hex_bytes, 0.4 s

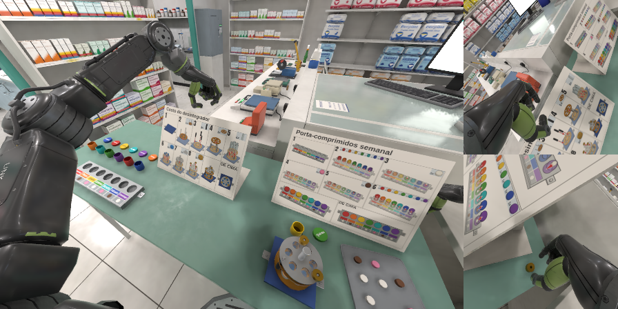R 643 502 302, 0 100 0, -33 0 94, 23, tips 15 21 124, 15 73 126, 6 43 74, -10 40 66, -22 40 60. L -89 231 522, 0 100 0, -87 0 -49, 16, tips 17 -25 107, 17 -69 108, 7 -44 74, -10 -41 66, -21 -39 60. Base. Camera 552, 0 65 76, 100 0 0

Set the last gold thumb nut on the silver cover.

80980A8357F97F37F8C4F800800800800800800800800800800800800800800800800800800800800800D42800800800800800800800800800800800800800800800800800800
